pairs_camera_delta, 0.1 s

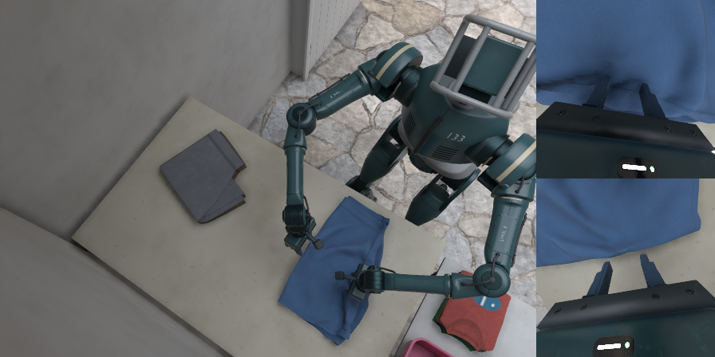R 118 218 1404, 19 53 83, -56 75 -35, 50. L 282 354 1437, -14 27 95, 43 -85 30, 52. Base. Camera 1498, -4 -38 -92

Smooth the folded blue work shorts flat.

R: position x=+0 y=+0 z=+0 | L: position x=+0 y=+0 z=+1 rotation rx=+0.0 ry=+0.1 rz=+0.0 | base forward=+0 left=+0 turn_left=+0.0
